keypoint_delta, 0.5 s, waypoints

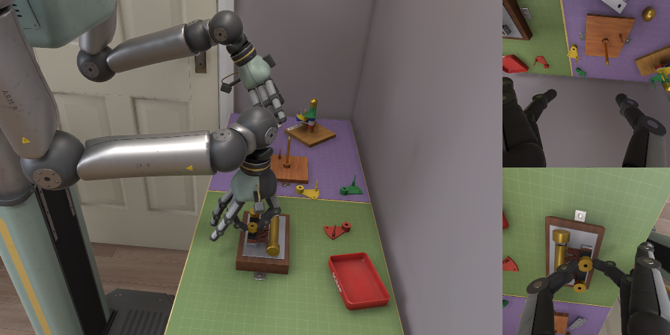R 18 579 638, -1 100 0, -98 -1 -18, 18, tips 0 -20 145, 23 84 143, 0 16 145, -23 78 145. L 82 443 927, 57 82 -7, 10 1 99, 92, tips 0 56 145, 23 -102 129, 0 -54 147, -23 -102 129. Base. Camera 666, 2 56 83, 100 -3 0

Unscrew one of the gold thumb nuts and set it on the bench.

R468479476486500495514500504t500509497i500505497m500488496r500500500 L500500500501500505500500496t500500500i500500500m500499500r500500500 B500500500
